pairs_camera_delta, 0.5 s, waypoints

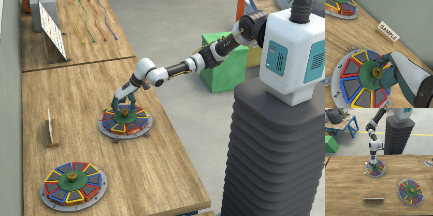R -167 13 1786, 0 82 57, -98 13 -17, 39, tips 15 19 125, 24 74 125, 7 74 126, -10 41 66, -21 38 59. Base. Camera 1093, 0 -82 -57

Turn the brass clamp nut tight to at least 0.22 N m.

position x=-1 y=-1 z=+1 rotation rx=-0.4 ry=-34.4 rz=-24.3 grip=+1 thumb thumb_x=+0 thumb_y=+0 thumb_z=+0 index index_x=+0 index_y=+0 index_z=+0 middle middle_x=+0 middle_y=+0 middle_z=+0 ring ring_x=+0 ring_y=+0 ring_z=+0 little little_x=+0 little_y=+0 little_z=+0 | base forward=+0 left=+0 turn_left=+0.0
